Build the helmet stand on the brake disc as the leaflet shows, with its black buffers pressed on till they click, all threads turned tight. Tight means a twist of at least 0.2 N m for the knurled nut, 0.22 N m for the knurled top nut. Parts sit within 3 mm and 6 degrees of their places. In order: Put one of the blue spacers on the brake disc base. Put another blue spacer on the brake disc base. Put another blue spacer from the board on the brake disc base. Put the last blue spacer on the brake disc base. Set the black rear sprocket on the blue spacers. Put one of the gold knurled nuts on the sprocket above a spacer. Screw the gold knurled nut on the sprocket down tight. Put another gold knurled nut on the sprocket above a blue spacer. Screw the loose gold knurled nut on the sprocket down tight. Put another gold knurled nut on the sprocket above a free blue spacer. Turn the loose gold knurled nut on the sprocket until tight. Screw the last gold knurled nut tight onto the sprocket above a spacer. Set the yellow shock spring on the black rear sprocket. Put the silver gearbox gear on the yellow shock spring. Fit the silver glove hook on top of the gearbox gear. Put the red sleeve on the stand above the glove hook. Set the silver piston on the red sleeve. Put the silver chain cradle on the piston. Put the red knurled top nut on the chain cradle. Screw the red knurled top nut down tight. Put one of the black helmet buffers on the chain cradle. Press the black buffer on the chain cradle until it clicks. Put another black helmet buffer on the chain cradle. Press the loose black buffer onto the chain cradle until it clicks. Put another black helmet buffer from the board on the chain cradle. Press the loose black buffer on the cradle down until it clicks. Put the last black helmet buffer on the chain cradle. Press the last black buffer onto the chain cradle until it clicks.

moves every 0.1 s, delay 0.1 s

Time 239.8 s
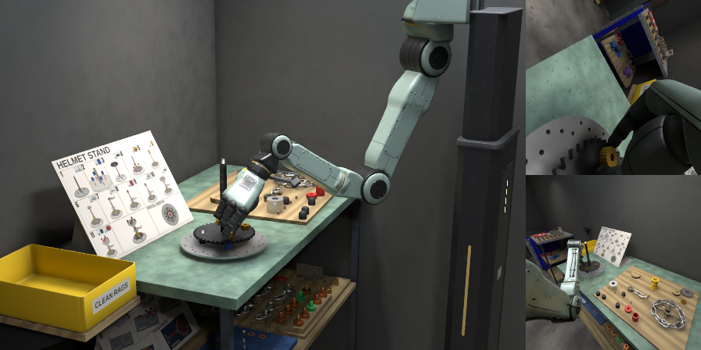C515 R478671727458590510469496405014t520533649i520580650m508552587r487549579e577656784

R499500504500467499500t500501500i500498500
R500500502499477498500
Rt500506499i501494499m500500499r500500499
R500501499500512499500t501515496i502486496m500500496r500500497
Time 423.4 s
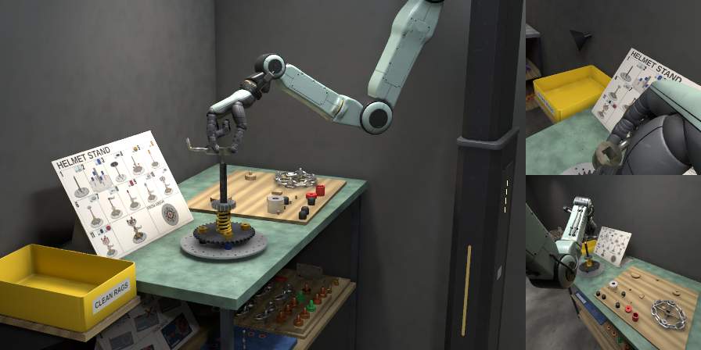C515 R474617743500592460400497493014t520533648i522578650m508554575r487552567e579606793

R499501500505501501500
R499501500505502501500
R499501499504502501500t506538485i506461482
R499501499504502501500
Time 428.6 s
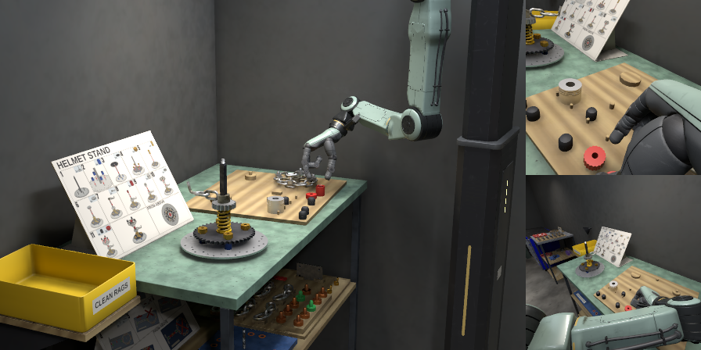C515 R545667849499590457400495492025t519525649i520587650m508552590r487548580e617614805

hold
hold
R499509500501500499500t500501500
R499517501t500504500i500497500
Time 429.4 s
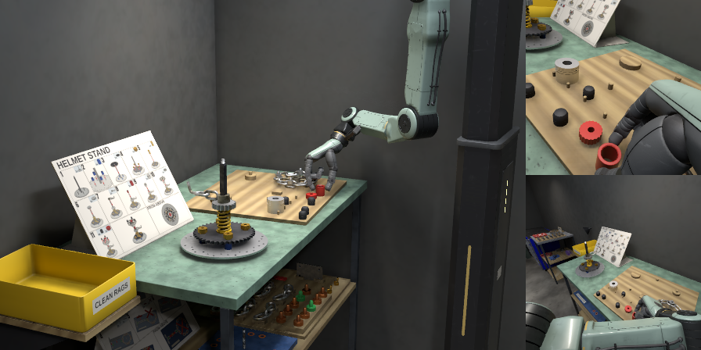C515 R547677852500590457400497492015t520532649i520581650m508552590r487548580e615614808

Rt501512497i502488497m500499496r500500496
Rt501518495i502483495
R500497500m500500496r500500496
R499486499i502484496m500500496r500500497
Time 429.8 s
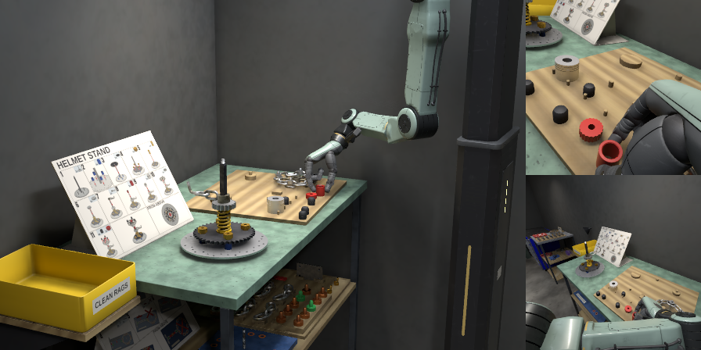C515 R547678852500591458400497492011t520535648i521578649m508551586r487548576e615614808

R497474496m500500496r500500497
R489469484t502516496m500500496r500501497
R481470471m500500496r500501497
R476474464
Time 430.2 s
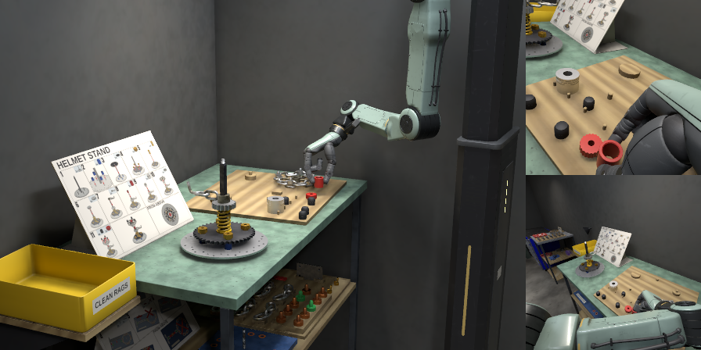C515 R545669849500591458400497492011t519535648i520578650m509552582r487549573e617614805

R474477461m500501497r500501497
R473478460
R472479461
R472479461m500501498r500501498
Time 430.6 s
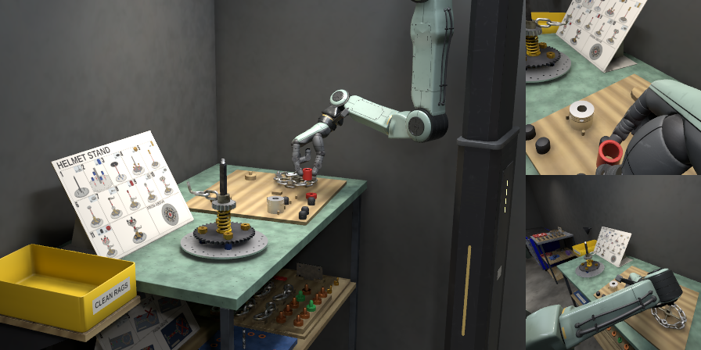C515 R534658832501591458400497492011t519535648i520578650m509552578r487550569e621614800

R473479460
R473479460499499501500
R473478460
R473478461
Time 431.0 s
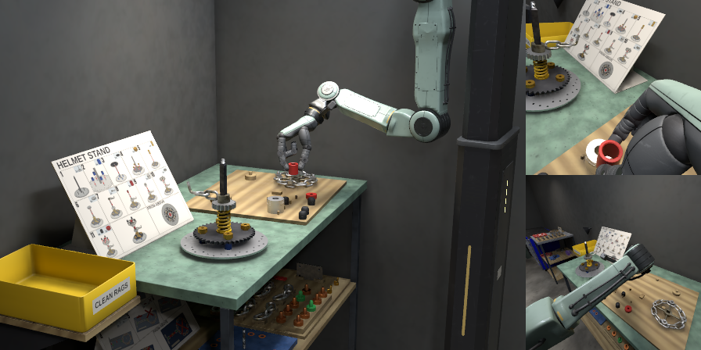C515 R522649815501591458400497491012t519535648i520578650m509553576r487551567e622614801

R472479461
R472479461
R473479460
R473479460
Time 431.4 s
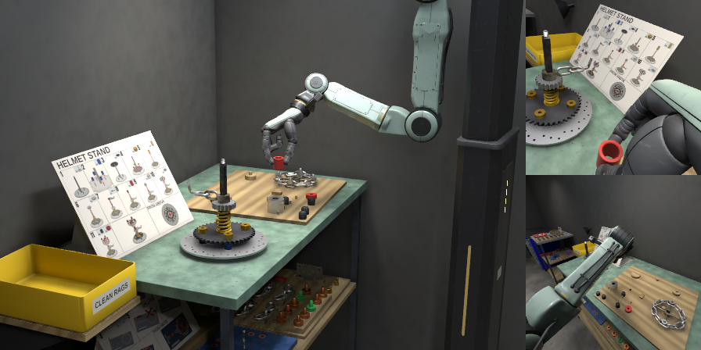C515 R510639797501591458400497491012t519535648i520578650m509553576r487551567e618614804

R472479460
R472479460
R473480460
R473480460
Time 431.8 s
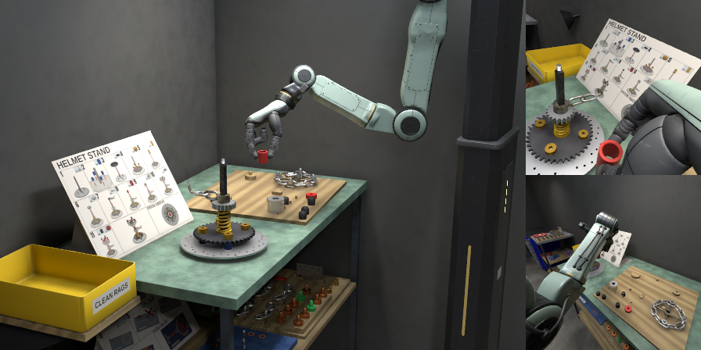C515 R498630780501591458400497491012t519535648i520578650m509553576r487551567e607613805

R473479460
R473478461
R474479461
R474480460
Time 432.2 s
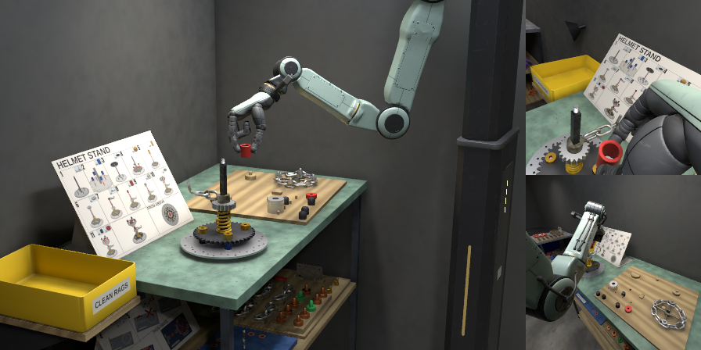C515 R486621762501591458400497491012t519535648i520578650m509553576r487551567e592611802

R474482461499500500500
R478491468
R484501477
R493504489
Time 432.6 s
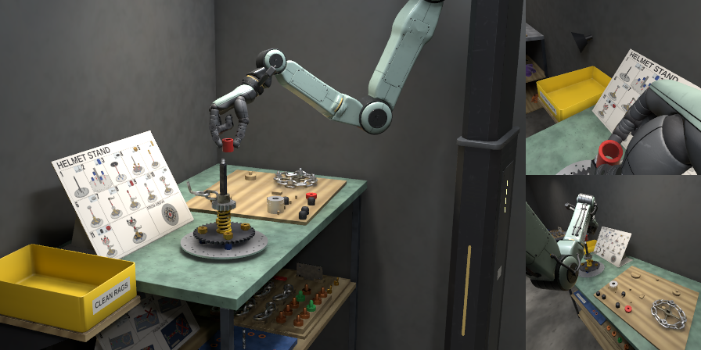C515 R475614746502591458400498491012t519535648i520578650m509553576r487551567e578606795

R498501498
hold
hold
hold
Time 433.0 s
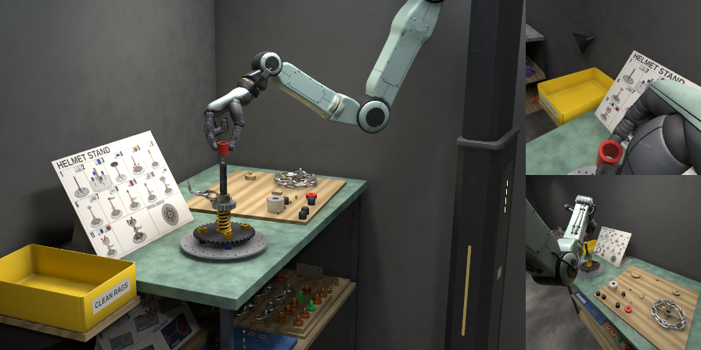C515 R473615743501590457400497491012t519535648i520578650m509553576r487551567e577605794

hold
R500505500
R501510500
R501513500
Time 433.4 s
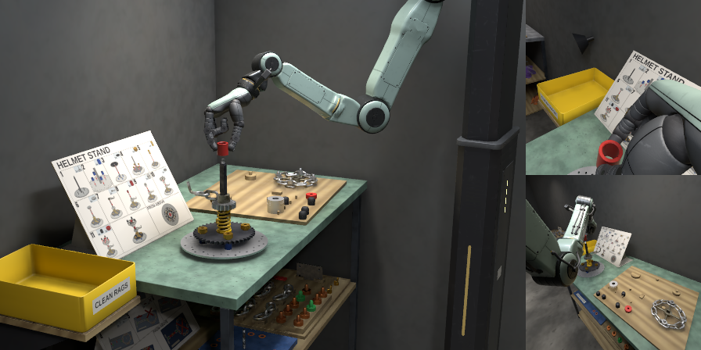C515 R473616743501590457400497491012t519535648i520578650m509553576r487551567e577605794

R500513500
R500513500
R500514500
R500519500
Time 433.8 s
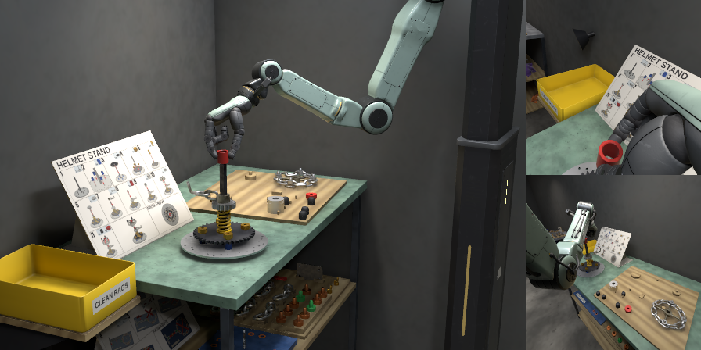C515 R473622742501590457400497491012t519535648i520578650m509553576r487551567e579606794

R500525500
R501532500
R501536500t502512497i502488497
R500532500t501504499i501496499
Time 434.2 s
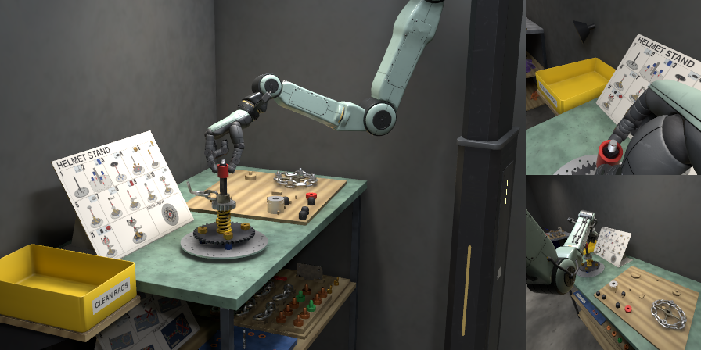C515 R473633742501590457400497491012t519535648i520578650m509553576r487551567e582607795

R500524501t500499500i500501500
R501513501
Rt500499500
Rt500499500i500501500
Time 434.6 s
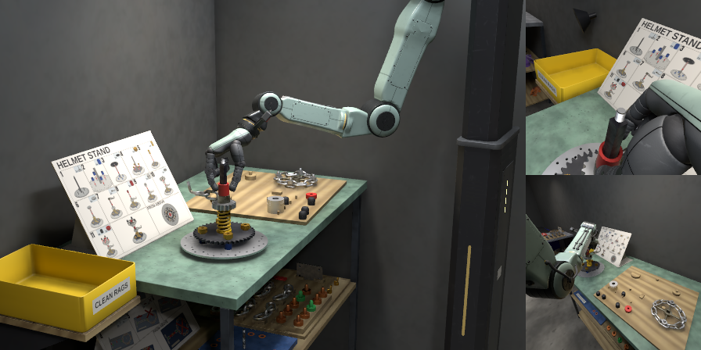C515 R473644743501590457400497491014t520533648i520580650m509553576r487551567e585608796

Rt500497500i500502500
Rt500493500i499507500m500499504r500499504
Rm500498508r500497507
Ri499503500m500498509r500497508
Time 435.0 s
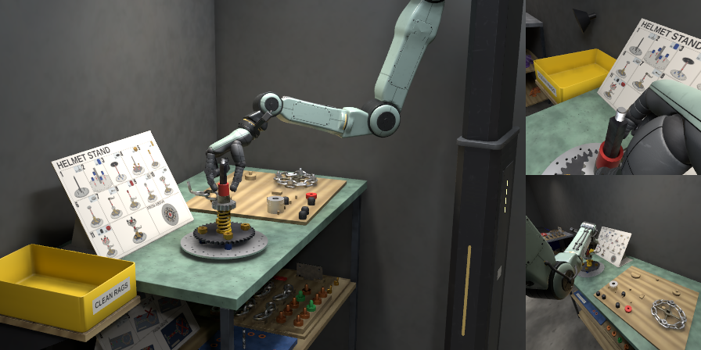C515 R474644743501590457400497491019t519530648i520583650m509553576r487551568e585608796

Rt500499500i500499500m499500507r500499507
R503496508t500497500i500502500m499501506r500500505
R508491522501501501500t500494501i500506500r500500504
R514493534t500490501i500509500r500500502
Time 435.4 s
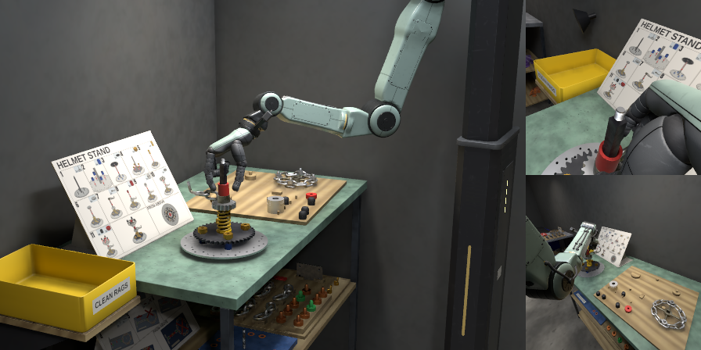C515 R474643744501590457400497491024t519526648i520587650m508552586r487548577e585609796

R520500542502500501500t500491500i500508500
R523508545m500500501
R524514543501500499500
R524517542502500499500
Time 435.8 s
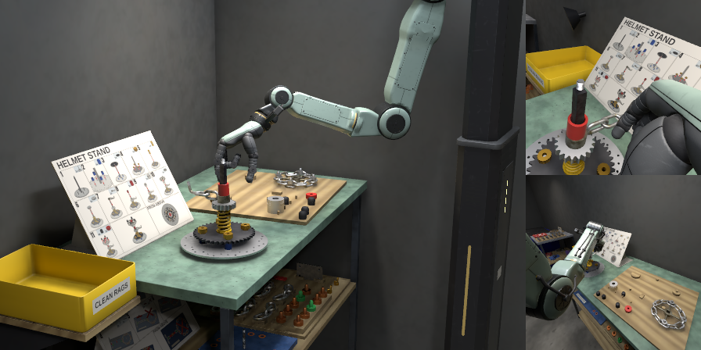C515 R482643761499591459400495492040t519516649i520597650m508552589r487548579e596612802

R524519541
R524520541502500500500
R524520542
R524519542502500500500
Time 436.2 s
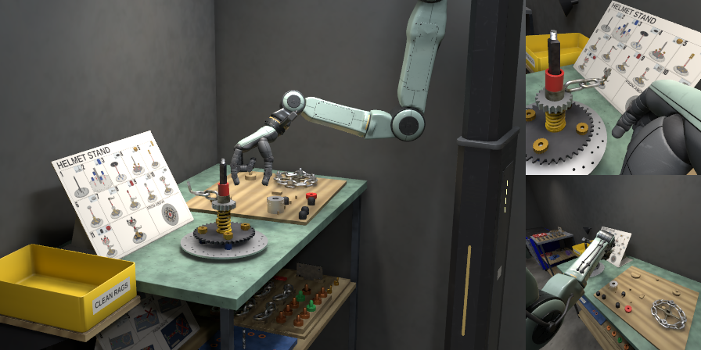C515 R492651780499592461400496492040t519515649i520597650m508552590r487548579e608614805

R524518542
R524518542502500499500
R524518542503500499500
R519519535503500499500
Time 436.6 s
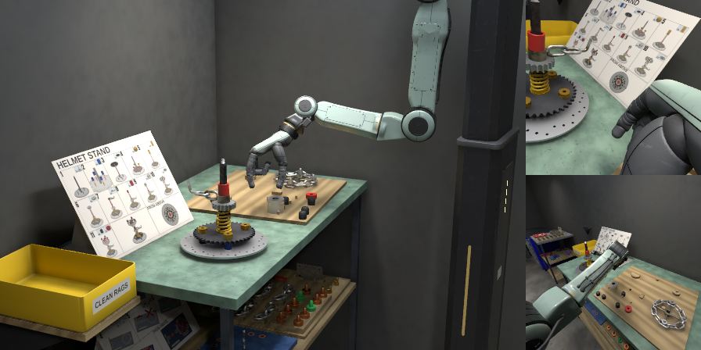C515 R503659798499593463400496492040t519515649i520597650m508552590r487548579e616614805

R513522523502500498500
R507517512
R502507505
hold
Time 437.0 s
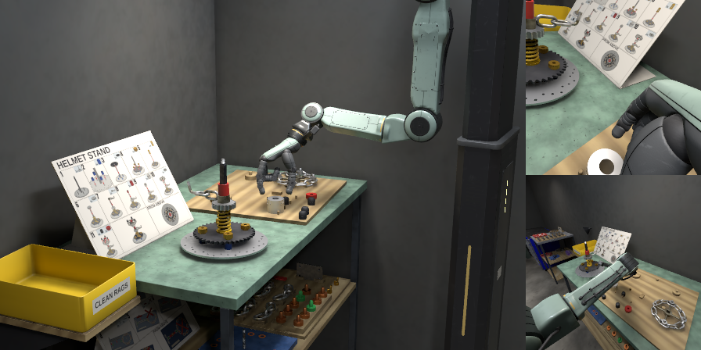C515 R510667810500594465400497492040t519515649i520597650m508552590r487548579e618614804

R500500500
Rt500502500
R500505500t500506500i500496500
R500513500t500509500i500493500
